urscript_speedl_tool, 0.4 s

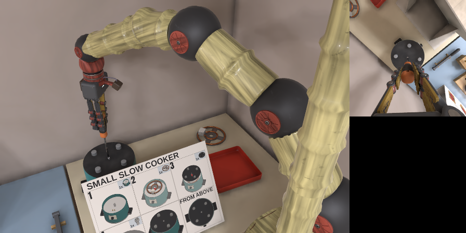R -279 666 886, -4 100 2, -26 0 -96, 31. Base. Camera 976, -2 59 80, 100 4 0

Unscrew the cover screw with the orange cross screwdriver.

speedl(in_tool([-0.004, 0.005, 0.002, 0.10, 0.01, 2.08]), a=5)
rq_move(213)
set_base([0.000, 0.000, 0.000])
